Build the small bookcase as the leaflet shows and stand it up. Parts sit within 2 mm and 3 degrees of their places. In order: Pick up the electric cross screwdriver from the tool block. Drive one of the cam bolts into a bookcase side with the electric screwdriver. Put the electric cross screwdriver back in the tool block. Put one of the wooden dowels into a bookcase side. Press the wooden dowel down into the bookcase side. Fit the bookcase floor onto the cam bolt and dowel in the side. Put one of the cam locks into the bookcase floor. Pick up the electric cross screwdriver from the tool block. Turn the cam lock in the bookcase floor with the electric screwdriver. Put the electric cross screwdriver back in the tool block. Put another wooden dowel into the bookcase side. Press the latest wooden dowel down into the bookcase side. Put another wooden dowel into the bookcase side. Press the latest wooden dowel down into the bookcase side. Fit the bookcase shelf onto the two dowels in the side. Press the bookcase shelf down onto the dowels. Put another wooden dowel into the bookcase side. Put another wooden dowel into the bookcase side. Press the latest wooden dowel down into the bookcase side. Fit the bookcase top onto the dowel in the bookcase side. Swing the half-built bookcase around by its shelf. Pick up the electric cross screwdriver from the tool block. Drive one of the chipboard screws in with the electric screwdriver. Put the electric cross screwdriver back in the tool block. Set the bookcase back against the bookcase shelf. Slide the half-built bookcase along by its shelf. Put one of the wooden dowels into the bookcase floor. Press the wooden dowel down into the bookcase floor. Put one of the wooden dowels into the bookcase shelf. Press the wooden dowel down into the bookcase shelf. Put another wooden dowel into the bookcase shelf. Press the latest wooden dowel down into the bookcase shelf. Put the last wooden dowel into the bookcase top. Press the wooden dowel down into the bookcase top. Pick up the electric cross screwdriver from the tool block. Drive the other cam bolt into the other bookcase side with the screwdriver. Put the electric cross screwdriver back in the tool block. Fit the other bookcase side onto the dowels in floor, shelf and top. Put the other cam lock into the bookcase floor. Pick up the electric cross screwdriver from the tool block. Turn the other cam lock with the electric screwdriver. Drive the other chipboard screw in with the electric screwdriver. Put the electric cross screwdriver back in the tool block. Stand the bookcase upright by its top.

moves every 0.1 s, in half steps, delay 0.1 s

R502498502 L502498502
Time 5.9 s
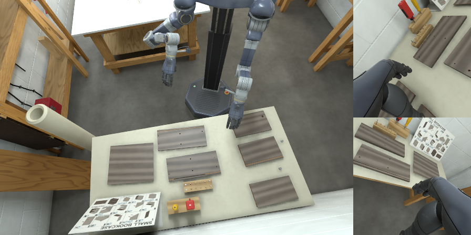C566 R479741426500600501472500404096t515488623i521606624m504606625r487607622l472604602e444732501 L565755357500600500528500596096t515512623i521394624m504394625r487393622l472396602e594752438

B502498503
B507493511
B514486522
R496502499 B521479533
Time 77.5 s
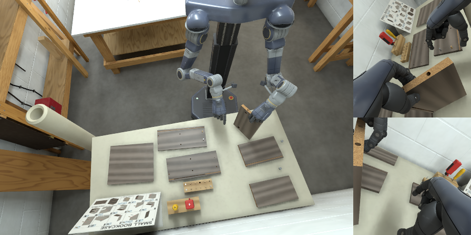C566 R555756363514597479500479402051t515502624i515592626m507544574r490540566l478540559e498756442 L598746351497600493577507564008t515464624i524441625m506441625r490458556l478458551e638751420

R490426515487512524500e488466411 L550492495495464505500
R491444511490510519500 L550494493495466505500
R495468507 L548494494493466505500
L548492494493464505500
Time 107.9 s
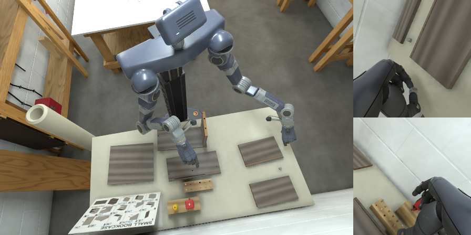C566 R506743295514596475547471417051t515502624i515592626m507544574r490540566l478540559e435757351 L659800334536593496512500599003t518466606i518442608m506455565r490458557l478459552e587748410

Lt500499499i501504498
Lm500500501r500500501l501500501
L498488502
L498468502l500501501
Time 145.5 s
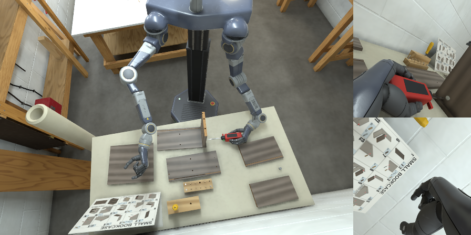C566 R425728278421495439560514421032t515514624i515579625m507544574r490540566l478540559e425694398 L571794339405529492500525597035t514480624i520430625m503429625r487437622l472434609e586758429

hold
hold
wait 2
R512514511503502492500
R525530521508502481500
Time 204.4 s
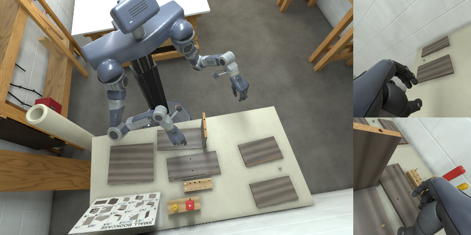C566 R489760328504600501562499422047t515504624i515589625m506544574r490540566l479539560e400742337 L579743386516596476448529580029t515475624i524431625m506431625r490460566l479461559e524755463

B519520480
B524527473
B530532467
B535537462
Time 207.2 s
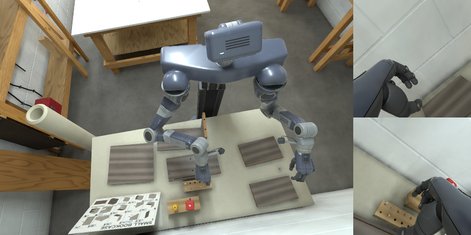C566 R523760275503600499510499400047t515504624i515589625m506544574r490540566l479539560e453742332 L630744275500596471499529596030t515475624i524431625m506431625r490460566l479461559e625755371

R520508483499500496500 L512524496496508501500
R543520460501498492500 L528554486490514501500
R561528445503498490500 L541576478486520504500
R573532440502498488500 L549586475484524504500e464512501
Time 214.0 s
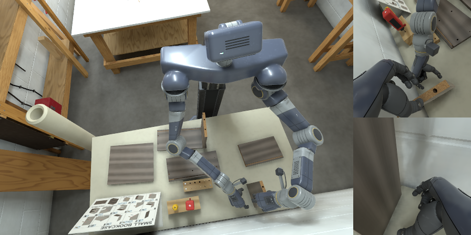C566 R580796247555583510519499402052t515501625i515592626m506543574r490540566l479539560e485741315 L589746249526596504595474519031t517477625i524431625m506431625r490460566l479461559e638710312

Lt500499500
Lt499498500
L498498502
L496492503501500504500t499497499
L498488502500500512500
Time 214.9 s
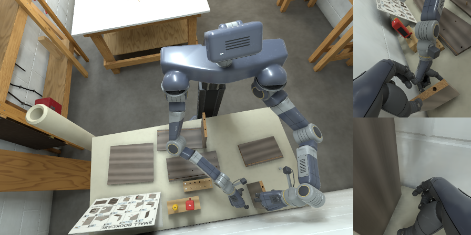C566 R580796247555583510519499402052t515501625i515592626m506543574r490540566l479539560e485741315 L592743250507600501598493519029t515475624i524431625m506431625r490460566l479461559e642715318

L519508506496500515500
L508520503499500506500
L500532502e501510506
L496538503
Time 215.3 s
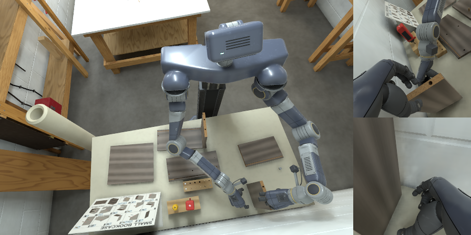C566 R580796247555583510519499402052t515501625i515592626m506543574r490540566l479539560e485741315 L594748250500600500598500519030t515476624i524431625m506431625r490460566l479461559e643719321

L498536502
L498528502
L499518504
hold
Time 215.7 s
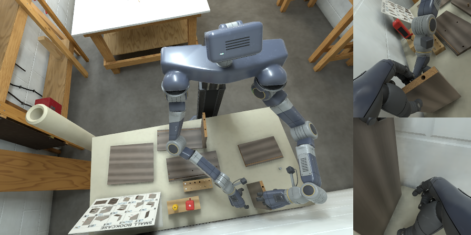C566 R580796247555583510519499402052t515501625i515592626m506543574r490540566l479539560e484741315 L594754250500600500598500519030t515476624i524431625m506431625r490460566l479461559e642722322

L496500503
hold
hold
hold
hold
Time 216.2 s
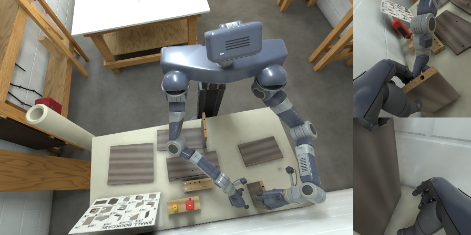C566 R580796247555583510519499402052t515501625i515592626m506543574r490540566l479539560e485741315 L594754250500600500598500519030t515476624i524431625m506431625r490460566l479461559e642722323

L498500502
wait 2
Lt500495500i500505500m500505500
hold
Lt500495500i500506500m500505500
Lt500496500i500506500m500505500
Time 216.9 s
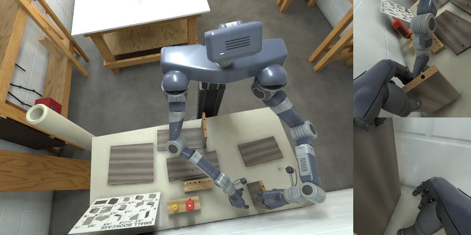C566 R580796247555583510519499402052t515501625i515592626m506543574r490540566l479539560e485741315 L594754250500600500598500519020t515471624i524436626m506436625r490460566l479461559e642722323

Lt500496500i500506500m500505500
Lt500496500i500506500m500506500
Lt499496500i500501500m500506500
Lt499501500m500506500
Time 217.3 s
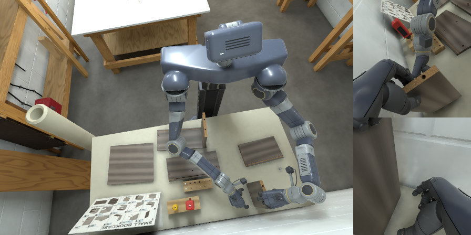C566 R580796247555583510519499402052t515501625i515592626m506543574r490540566l479539560e485741315 L594754250500600500598500519012t516468625i524441626m506441626r490460566l479461559e642722323

Lt501487496i498508497m500506497r500500499
Lt504466484i496518492m499514491r500500497l500500498
Lt507450469i495526487m498522485l501500497
Lt508450466i495527486m498523484r500500497
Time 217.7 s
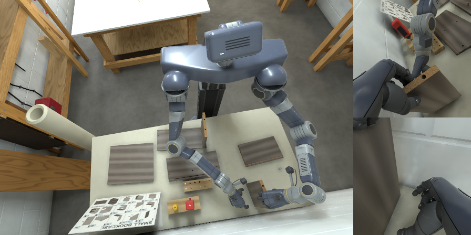C566 R580796247555583510519499402052t515501625i515592626m506543574r490540566l479539560e485741315 L594755250500600500598500519009t516466624i523443625m507443625r490460564l479461558e642722323

Lt508451467m498524485r500500497l501499497
Li495528486r500500497
Lr500500497l500500498
Lt507452468r500500497l500500498
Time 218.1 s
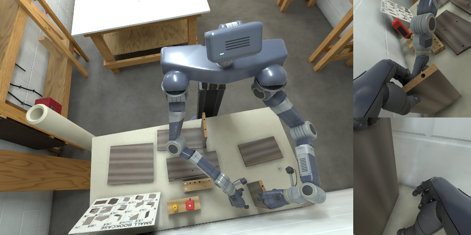C566 R580796247555583510519499402052t515501625i515592626m506543574r490540566l479539560e484741315 L594754250500600500598500519008t516465624i524442626m506443625r490460560l479460555e642722323

hold
R492494503 L496494503i494528485r500499498l500499498
R473480506497502504500 L494474503
R451464509495504509500 L486454502
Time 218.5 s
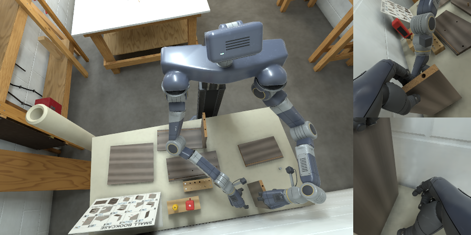C566 R578794247554584509519499402052t515501625i515592626m506543574r490540566l479539560e482742316 L594753250500600500598500519008t516466624i524442626m506443625r490459558l479459552e642722322

R431448511493504511500 L458448502m499525484r499499498l500499499
R419440511491504511500e442504522 L430450503e484478470
R415440511492506513500e442500522 L420454503e477476467
R417440511494506513500 L423462500r500498499e475480467
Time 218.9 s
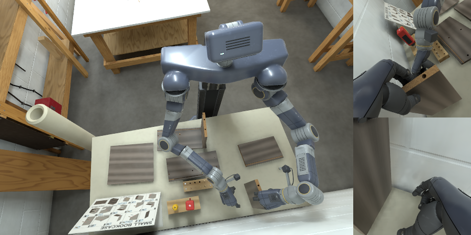C566 R561783249547588502515494401052t515501625i515592626m506543574r490540566l479539560e470744322 L581742250500600500598500519008t515466624i524442626m506443625r490458556l478458551e639717317

R419440511494506513500 L437470500e476484471
R417438511492506515500 L456478502e481488478
R417438511492506515500 L478486503e488492487
R418438507492504515500 L492494503e496498497
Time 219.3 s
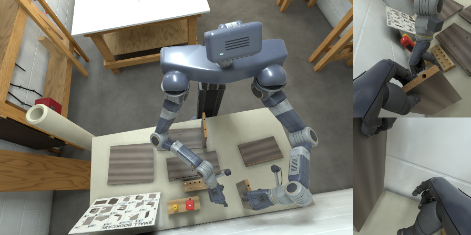C566 R543769250538592494510490401052t515501625i515592626m506543574r490540566l479539560e460743328 L571738250500600500598500519008t515466624i524442626m506443625r490457556l478458551e636715312

R417438501494504515500 Le498500498
R417440497494506513500
R418440493492506513500
R418440493492506513500
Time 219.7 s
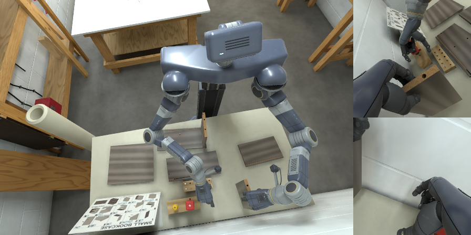C566 R524756249528595487507485401052t515501625i515592626m506543574r490540566l479539560e451739330 L571738250500600500598500519008t515466624i524442626m506443625r490457556l478458551e636715312

R418440493492506513500e460466501
R418440493492506513500
R416440493494506515500
R417440497494506513500
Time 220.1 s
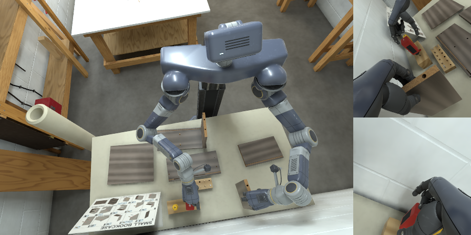C566 R506743247517597481505480402052t515501625i515592626m506543574r490540566l479539560e442733331 L571738250500600500598500519008t515466624i524442626m506443625r490457556l478458551e636715312

R419442511492506513500e460472519
R421442529492506513500e459474528
R424444538492506513500e462478533
R431448542493506511500e467480537
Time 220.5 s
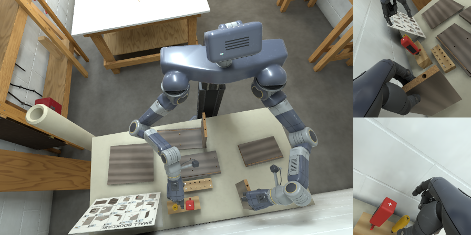C566 R488731251506596474502474404052t515501625i515592626m506543574r490540566l479539560e433727337 L571738250500600500598500519008t515466624i524442626m506443625r490457556l478458551e636715312

R442456536495504509500 Li493529484
R457468526497502508500
R478482513
hold
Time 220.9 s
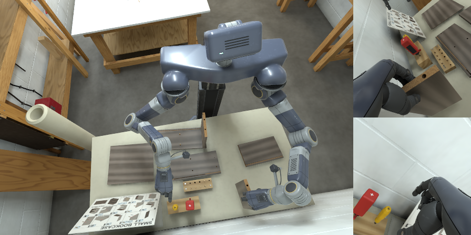C566 R478724257501596471502471404052t515501625i515592626m506543574r490540566l479539560e429725343 L571738250500600500598500519008t515466624i524443626m506443625r490457556l478458551e636715312

hold
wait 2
R501498504
L503496504
R503498504
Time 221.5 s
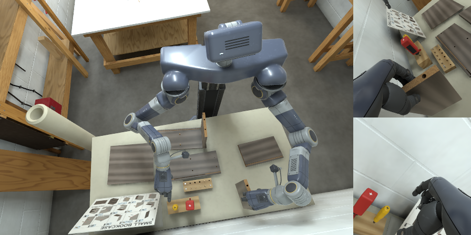C566 R478724257501596472502472404052t515501625i515592626m506543574r490540566l479539560e429725343 L571738250500600500598500519008t515466624i524443626m506443625r490457556l478458551e636715312

hold
R501498504498500500500
hold
hold
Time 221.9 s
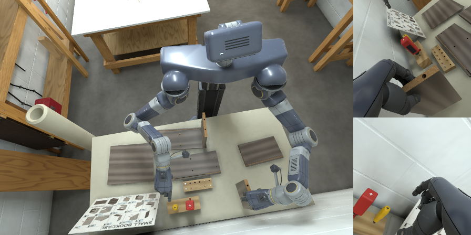C566 R478724257500596471502471404052t515501625i515592626m506543574r490540566l479539560e429725343 L571738250500600500598500519008t515466624i524443626m506443625r490457556l478458551e636715312

B496496495
B487487482
B478479469
R487498512 B475477465
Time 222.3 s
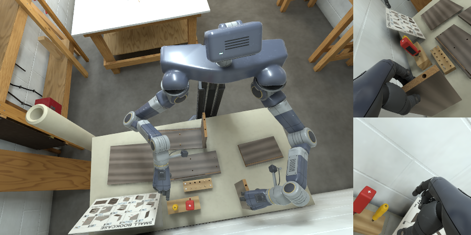C566 R472724262499596471499471404052t515501625i515592626m506543574r490540566l479539560e422725354 L565739251499600500599501516008t515466624i524443626m506443625r490457556l478458551e627715313

B481482473
hold
hold
L524508483
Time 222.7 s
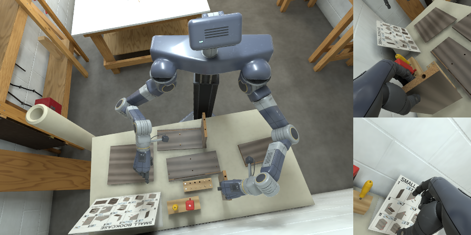C566 R453724276499595470492470405052t515501625i515592626m506543574r490540566l479539560e416725364 L546737260501600499600499509008t515466624i524443626m506443625r490457556l478458551e618715314

hold
hold
hold
hold
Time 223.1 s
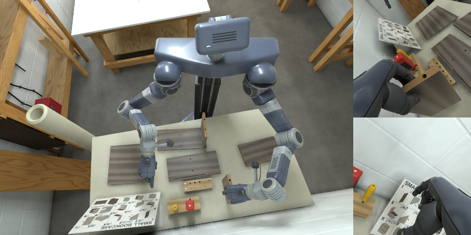C566 R457724273497596471493471405052t515501625i515592626m506543574r490540566l479539560e416725364 L550738257500600500600500509008t515466624i524443626m506443625r490457556l478458551e619715313

hold
hold
hold
L481488523
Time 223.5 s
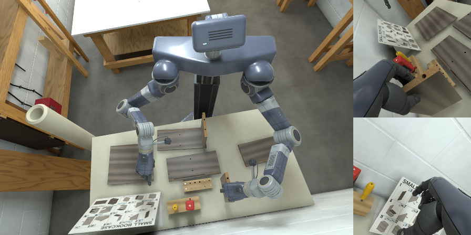C566 R456724273498596471493471405052t515501625i515592626m506543574r490540566l479539560e416725364 L549738258500600500600500509008t515466624i524443626m506443625r490457556l478458551e619715313

L454476547500502500500
L434470561
L424468569500502500500
L421468571500504502500e476492483
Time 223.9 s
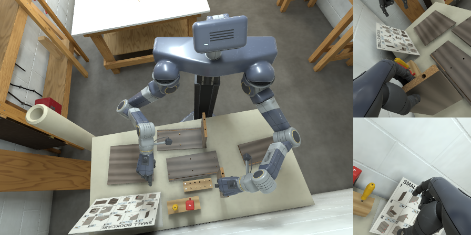C566 R456724274498596471493471405052t515501625i515592626m506543574r490540566l479539560e416725364 L538734267500600500600500508008t515466624i524443626m506443625r490457556l478458551e616715312

L425472573e473490481
L427482576500504502500e470494484
L426492581500504502500e466500484
R501498504 L429496584500504502500t508452469i493530483e462500485
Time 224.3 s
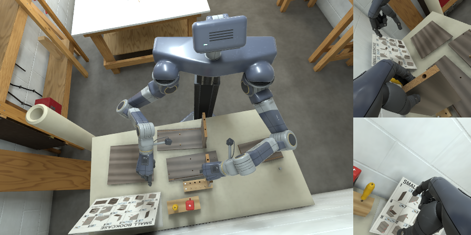C566 R456724273498596471493471405052t515501625i515592626m506543574r490540566l479539560e416725364 L521729283499600500600501505008t515466624i524443626m506443625r490457556l478458551e609714308

L429498584500504502500e457498483
L431502584502504502500
L432508584502504502500
L437516585500504500500
